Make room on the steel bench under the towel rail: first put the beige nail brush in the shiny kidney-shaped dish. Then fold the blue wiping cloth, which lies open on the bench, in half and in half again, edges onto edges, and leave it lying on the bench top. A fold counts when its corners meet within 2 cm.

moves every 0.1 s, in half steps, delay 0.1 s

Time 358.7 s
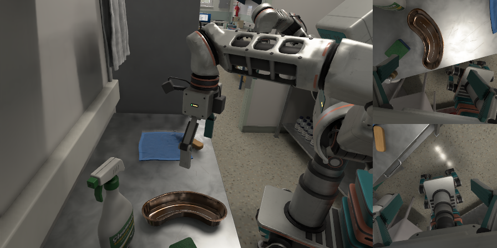C528 R573573484500600500543500590144e626518550 L510585369500600500543500591144e579522320

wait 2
L500500498
L503502494502498500500
L503502488502496500500
L506504482504494500500
L506504477504492500500
L507506475506492501500
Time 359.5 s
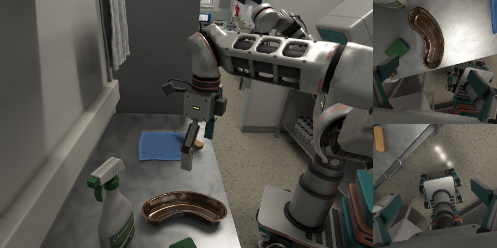C528 R573573484500600500543500590144e626518550 L511585367500600501540499591144e580523318

L509510471508490501500
L511512471508490499500
L513516469510488499500
L515520469510488499500
L517524472512488497500
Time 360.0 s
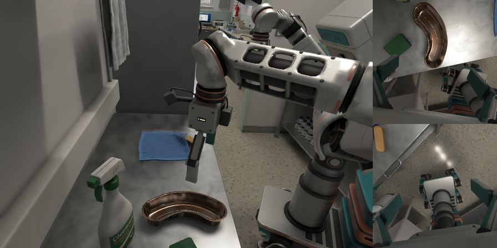C528 R573573484500600500543500590144e626518550 L513587361499600508534493594144e584528311

L516528475514488497500
L518532482514490497500e518556460
L517536490517490496500e514564461
L518538498517492496500e510568463
L518542506519494494500e505570468
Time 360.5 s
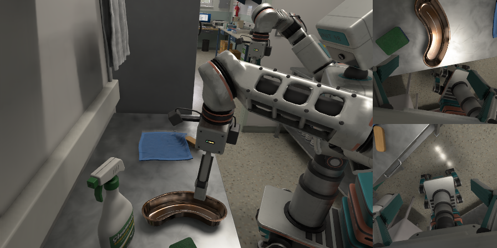C528 R573573484500600500543500590144e625518550 L517595356500598520525481595144e589542301

L517544516519496494500e499574472
L516544526519498494500e492576477
L514544538517500494500e484580482
L513542550517502496500e479578488
L512538559517506496500e470578495
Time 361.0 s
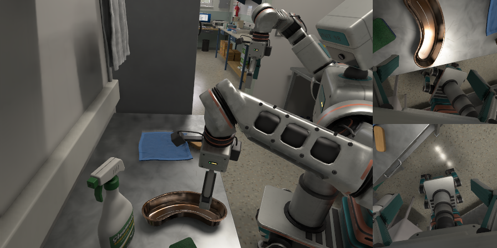C528 R573573484500600500543500590144e626518550 L520604362503594533522468592144e588557296

L511532569515510495500e462576502
L513528578515512495500e455570510
L514522586512514497500e450562515
L515518590510516499500e448554521
L515510594508518501500e443548529
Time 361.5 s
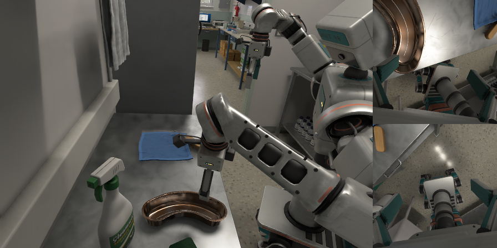C528 R573573484500600500543500590144e626518550 L523609376508591541528459587144e581569297

Re500500500 L517506594506520501500e438538534
L519498596504520502500e436528536
L523494595502520504500e436516542
L525488597499522508500e435506546
L524486587497522510500e439498546
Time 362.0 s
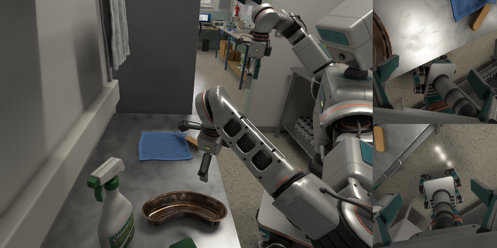C528 R573573484500600500543500590144e625518550 L527610397513590541542457580144e566577306

L526484581495522510500e441488548
L525484573493520511500e445480549
L525482569493518511500e451472547
L524482561491516513500e455466548
L525482553491516513500e461462544
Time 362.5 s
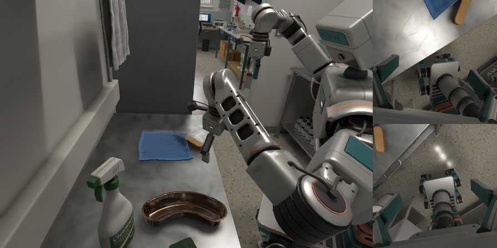C528 R573573485500600500543500590144e626518550 L532607412512593536555464576144e556575314

L522484546488516515500e466460541
L518484540488514515500e470460539
L517486534488512515500e474458538
L515486528489510513500e481454532
L514488521489508513500e487456533
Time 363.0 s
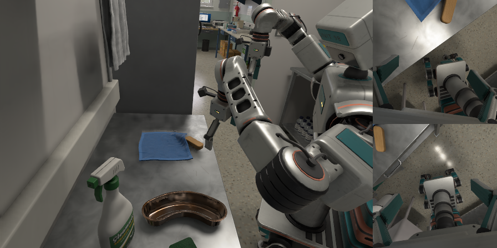C528 R573574484500600500543500590144e625518550 L536603421505596527566477572144e549566323

Re500498500 L512488517491508513500e489458527
L511490513491506511500e491464525
L507492511491504509500e494468518
L503492508493504507500e496472516
L503494506493504507500e497476514
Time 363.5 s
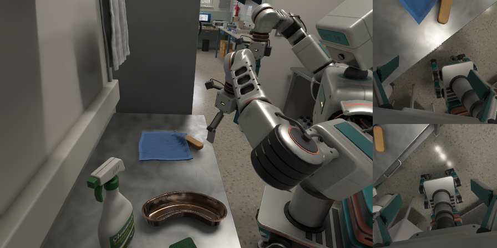C528 R573574485500600500543500590144e625518550 L538601424498598520570487570144e547558329

L504496504
L502498504498502504500
hold
L500500500500500502500
hold
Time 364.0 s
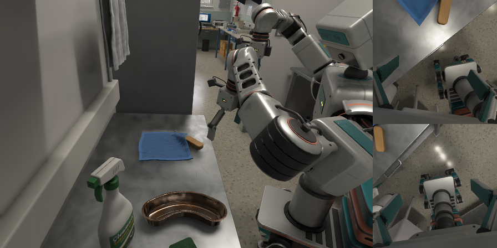C528 R573573484500600500543500590144e625518550 L538600425495598517572491569144e546555331

hold
hold
L489506513496500500492
L477514528492500497475
L461526550488500497500
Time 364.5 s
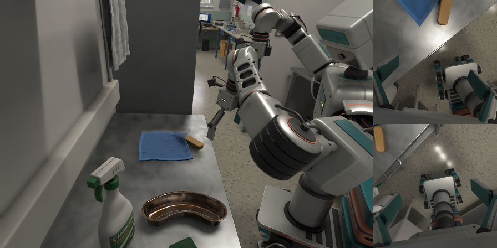C528 R573573484500600500543500590144e625518550 L538601425495598517572492569144e546555332

L447534565484498494460
L436540576482498494500
L432544582482498494481
L432552582484500496500
L436560578486500497485
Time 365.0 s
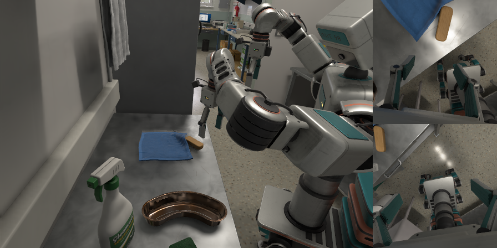C528 R573573484500600500543500590144e625518550 L526608440499600505571497570085e537553351

L445568569
L454572556496500502495
L466562541
L475546528
L486526517
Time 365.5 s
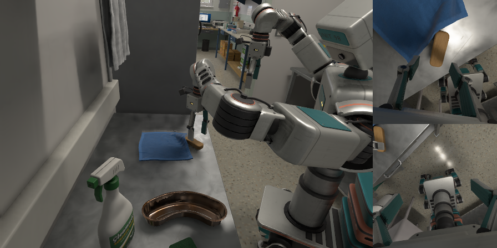C528 R573573484500600500543500590144e625518550 L516621452501600499571500570070e532558369

hold
hold
hold
hold
L504512500502496500482
L508524501
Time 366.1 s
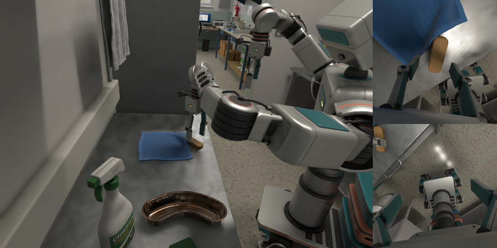C528 R573573484500600500543500590144e625518550 L515624454500600500571500571070e531561371

L508536501
L506540501
L502538500500498500500
L502532500
L502520500
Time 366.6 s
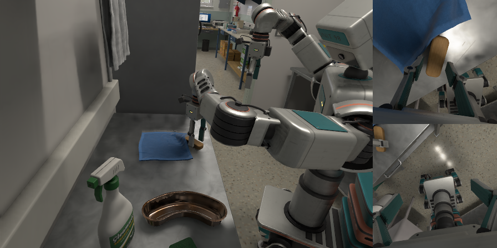C528 R573573484500600500543500590144e625518550 L516631454500600500569500572052e531564370

L500510500
hold
L500502500500500500464
L500500500
hold
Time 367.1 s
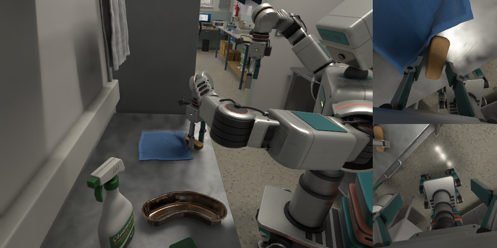C528 R573573484500600500543500590144e625518550 L516633454500600500569500572052e530566370

hold
hold
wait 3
L509486491
L518470480
L526452464
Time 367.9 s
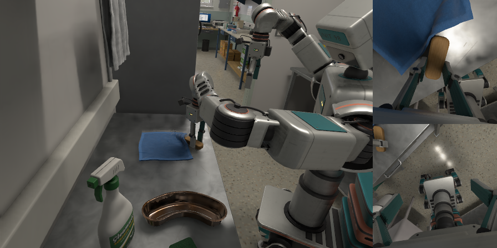C528 R573573484500600500543500590144e625518550 L517632453500600500569500572035e531565369

L527440452500500498500
L523432434500494498500
L516430415500488498500
L504446402498476498500
L490468395498464498500
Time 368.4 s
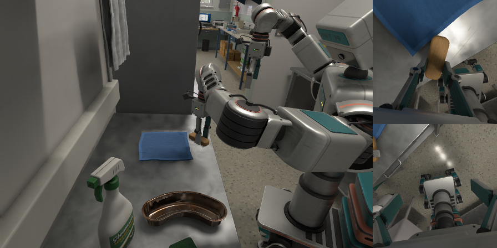C528 R573573485500600500543500590144e625518550 L521619441500600501566499575035e535557355

L480486392498456498500
L474494391498452498500
L474496391498452500500
L474496393498452500500
L474496393498452500500
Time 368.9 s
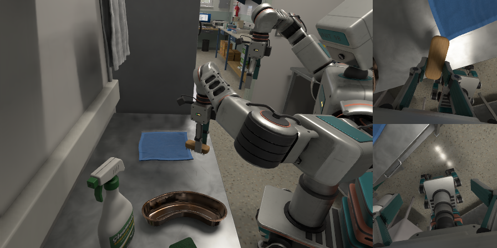C528 R573573484500600500543500590144e625518550 L518616421500600501543499590035e541556339

L474496393498452500500
L474496393498454500500
L476496391498454500500
L477500383500462500500
L480508375500472500500
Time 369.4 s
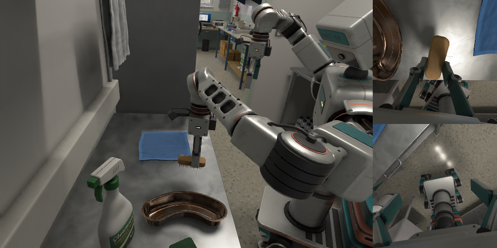C528 R573573484500600500543500590144e625518550 L512615396500600500507499600035e553560320

L484516374500484500500
L488520380498492500500
L491518405
L493512431
L496508459
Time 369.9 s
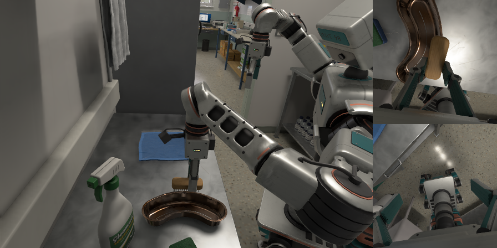C528 R573573484500600500543500590144e625518550 L509618374500600501497499600035e562567309

hold
hold
hold
hold
hold
hold
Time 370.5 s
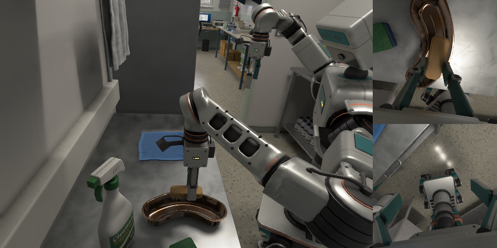C528 R573573484500600500543500590144e625518550 L509619368500600500497500600035e565569307

L494514501500498500500
L490528501500496500500
L490544501
L494548499500496502500
L498546500
L500536500
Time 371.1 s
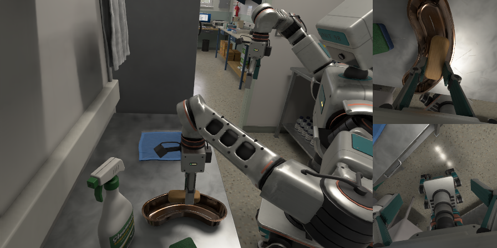C528 R573573484500600500543500590144e625518550 L507625369501600500495500600035e564570308

L500528500
L500524500500500500510
L500516500500500500509
L500508500
hold
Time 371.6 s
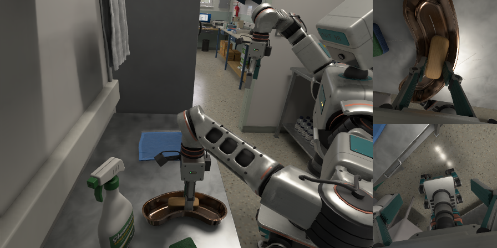C528 R573573484500600500543500590144e625518550 L507631369500600500495500600042e565571307

hold
hold
hold
hold
hold
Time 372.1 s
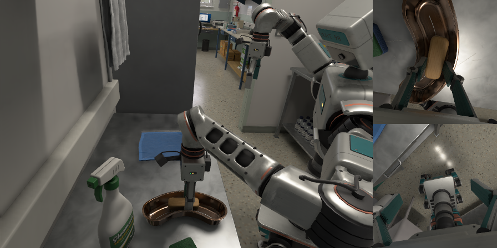C528 R573573484500600500543500590144e625518550 L507631369500600500495500600042e565571307

L500480498
L500456500
L499424514
L500412536500500498500
L499432574
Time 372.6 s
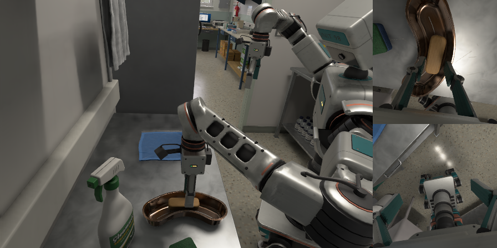C528 R573573484500600500543500590144e625518550 L507624370500600500494500600044e564570308

L496464606500498498497
L494492628e435456574
L495502636
L495504638500498500500
L495504638
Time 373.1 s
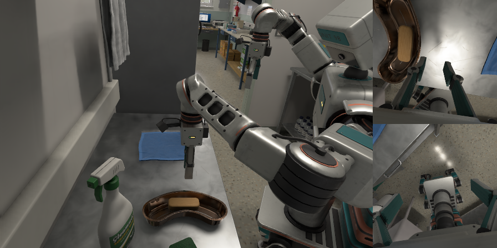C528 R573573484500600500543500590144e625518550 L506617395501600499493501600041e550560324

L495506638502498500500
L495506638502498502497
L497506638502498502500
L497504638502498502500
L494506640502498500500
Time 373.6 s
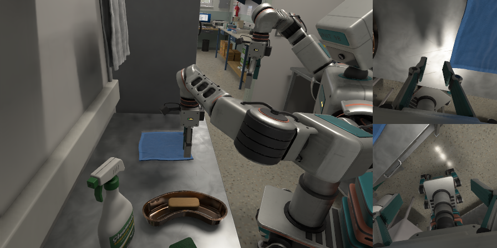C528 R573573484500600500543500590144e625518550 L505618421501600499492501600038e540555342

L492506640
L494506640502498500500
L495504638502496502497
L495504638
L495504638
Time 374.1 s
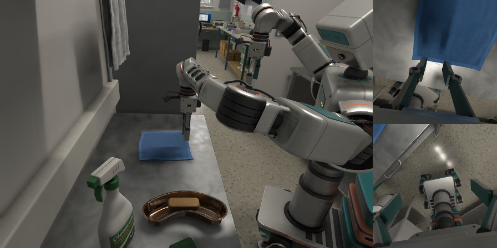C528 R573573484500600500543500590144e625518550 L504619450501600499490501600035e533553369

L495506638
L495510636502498500500
L494528618
L495548594502498502500
L496558558
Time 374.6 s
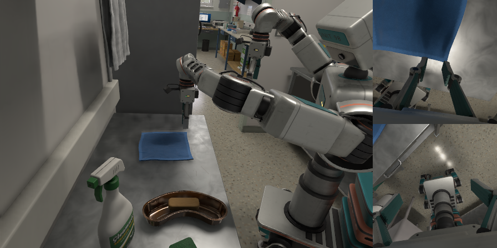C528 R573573485500600500543500590144e625518550 L503622477502600499489501599035e534555397

L497554528
L497536508
hold
L498506500502500500500
hold
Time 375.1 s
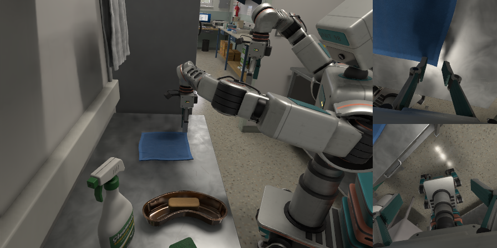C528 R573573484500600500543500590144e625518550 L503631482500600500488500599035e535561405

hold
hold
L498504498
L494506495
L492510495
L490510495
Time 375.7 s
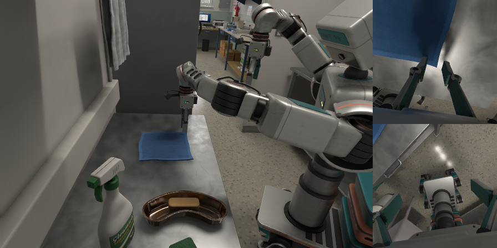C528 R573573484500600500543500590144e625518550 L502631482500600500488500599035e534561404

L492512495500500502500
L494512495
L498514498
L498514500
L500516500
